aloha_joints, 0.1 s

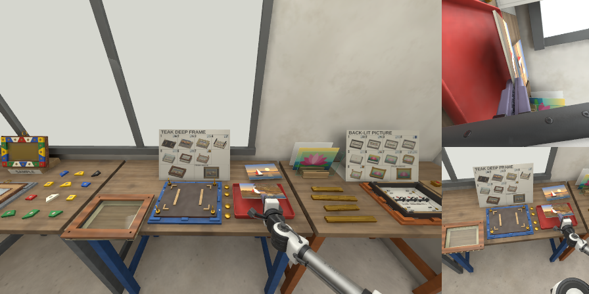R joints 96 82 -113 126 -11 -33 -1, 755 -192 67, 96 0 -29, 29 0 96, 2. Torso joints 674. Base. Camera 260 1 628, 86 1 -51, 1 -100 0
[1.682, 1.424, -1.976, 2.192, -0.189, -0.568, -0.021, 0.02, 0.674, 0.000, 0.000, 0.000]

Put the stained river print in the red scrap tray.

[1.644, 1.464, -1.997, 2.173, -0.127, -0.576, -0.023, 0.00, 0.674, 0.000, 0.000, 0.000]
